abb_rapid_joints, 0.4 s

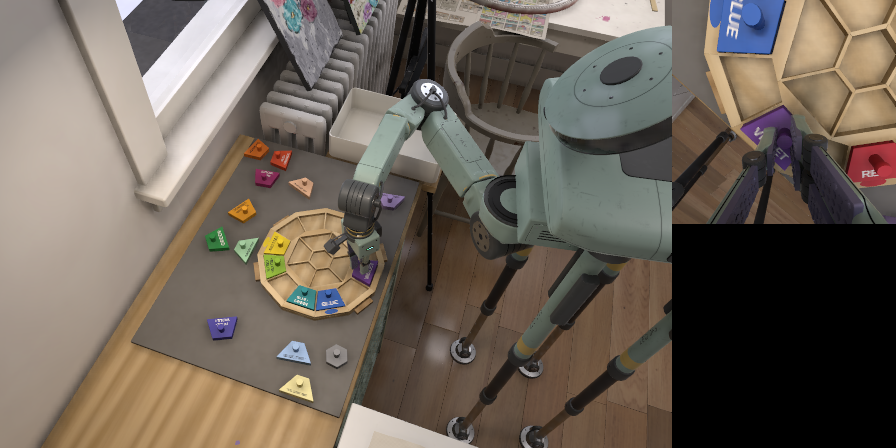R joints 61 98 -74 136 -68 95 40, 521 51 64, -8 2 -100, 60 -80 -6, 13. Torso joints 590. Base. Camera 492 725 1172, 8 -57 -82, -99 -16 2
MoveAbsJ [61.0,98.3,-74.5,136.2,-68.2,94.7,40.2], vmax, fine, tool0;
g_MoveTo 12.5;
Set_torso [589.6];
Set_base [0.0,0.0,0.0];

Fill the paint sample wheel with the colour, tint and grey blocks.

MoveAbsJ [61.8,98.8,-74.5,139.9,-72.0,92.9,42.5], vmax, fine, tool0;
g_MoveTo 0.0;
Set_base [-0.1,0.1,0.0];
